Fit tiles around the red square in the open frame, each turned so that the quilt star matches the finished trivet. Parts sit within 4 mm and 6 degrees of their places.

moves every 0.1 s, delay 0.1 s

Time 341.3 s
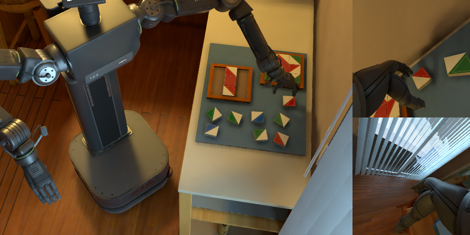C559 R402822387500600500558500419081t513490603i518589604m503590605r489590602l476588586e332760452 L609904525499600500400499507066t513500604i520422605m505421606r492467555l482467549e542817572

L509502495
hold
hold
L500500500
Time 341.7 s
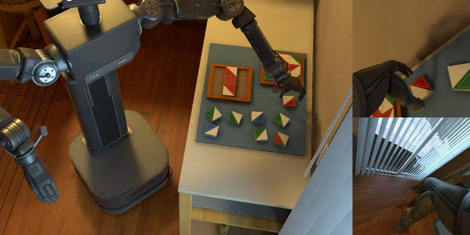C559 R402822387500600500558500419081t513490603i518589604m503590605r489590602l476588586e331760452 L614905522500600500400500506066t513500604i520422605m505421606r492467555l482467550e543820566

hold
hold
hold
L498507501e502501494
L498515501
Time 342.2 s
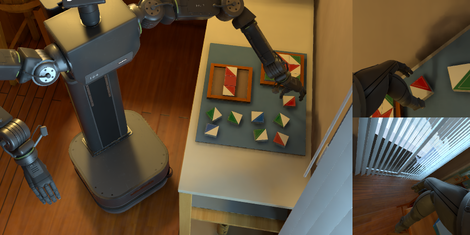C559 R402822387500600500558500419081t513490603i518589604m503590605r489590602l476588586e332760452 L614906522500600500400500506066t513500604i520422605m505421606r492467555l482467550e543820566

L498518501
L498515500
hold
hold
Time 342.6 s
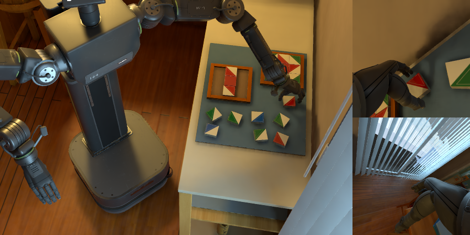C559 R402822387500600500558500419081t513490603i518589604m503590605r489590602l476588586e331760452 L613911522500600500400500506066t513500604i520422605m505421606r492467555l482467550e544822563

hold
hold
hold
L500500500t500494500i500505500m500505500
L500501500t500488500i500511500m500511500
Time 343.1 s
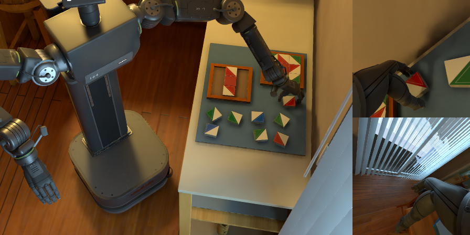C559 R402822387500600500558500419081t513490603i518589604m503590605r489590602l476588586e331760452 L613912522500600500400500506066t513500604i520422605m505421606r492467555l482467550e544823563

Lt500487500i500511500m500511500
Lt500493500i500507500m500508500
Lt500496500i500501500m500501499
Lt500491500i500502500m500502499r500500498l500500498
hold
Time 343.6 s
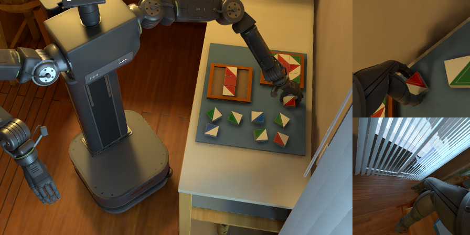C559 R402822387500600500558500419081t513490603i518589604m503590605r489590602l476588586e331760452 L613912522500600500400500506047t512491605i520431606m505430605r492467555l482467549e544823562

Lt501490499i499505499m500505499r500500497
Ll501500498
Lt501492499m500506499r500500498
L499497501i500505500r500500498l500500498
L499495501
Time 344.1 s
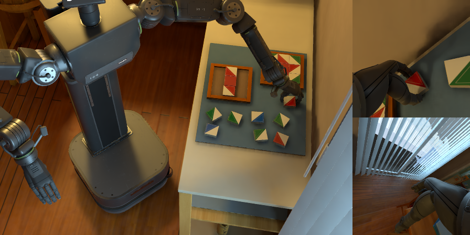C559 R402822387500600500558500419081t513490603i518589604m503590605r489590602l476588586e331760452 L614912522500600500400500506046t513490605i520431605m506431605r492467552l483467546e544823562

L499489501r500500498l500500498
L498483501
L492476503t500491499r500500498l500499498
L483472506
